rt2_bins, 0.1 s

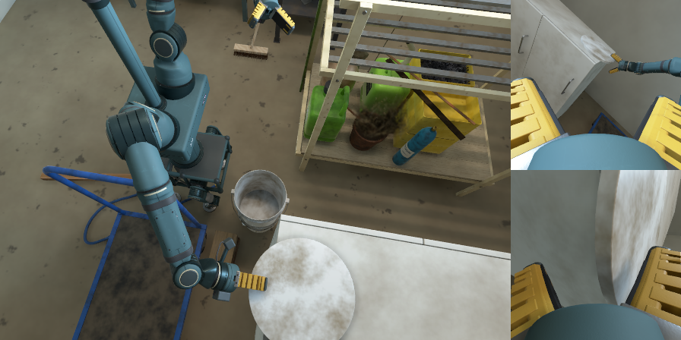R 523 -598 1091, 84 1 -55, 55 0 84, 81. L 462 92 1307, 39 -91 -13, -81 -41 43, 87. Camera 533 -601 1922, -7 37 -93, 98 17 0

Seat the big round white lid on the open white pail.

0 131 128 131 128 109 128 71 128 128 128 128 128 128 1
